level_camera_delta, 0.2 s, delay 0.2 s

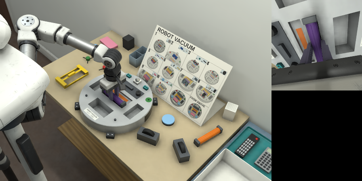R -102 1029 966, -2 100 3, -72 0 -69, 24. Base. Camera 1906, 0 72 70, 100 0 0

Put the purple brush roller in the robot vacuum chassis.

R499507501497500498491 B500500500
